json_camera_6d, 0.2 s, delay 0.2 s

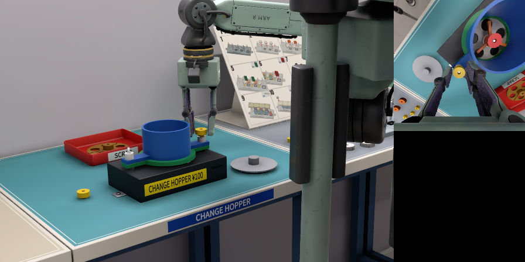R 8 -10 1385, 3 96 28, -99 -1 14, 32. Base. Camera 479, -3 -96 -28
{"arm": {"position": [0.008, -0.010, 1.385], "rotation": [-0.138, 0.280, -0.950, -0.990, -0.010, 0.141], "gripper": 0.032}, "base": [0.000, 0.000, 0.000]}

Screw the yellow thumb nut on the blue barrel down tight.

{"arm": {"position": [0.008, -0.010, 1.385], "rotation": [0.651, 0.190, -0.735, -0.758, 0.206, -0.619], "gripper": 0.000}, "base": [0.000, 0.000, 0.000]}
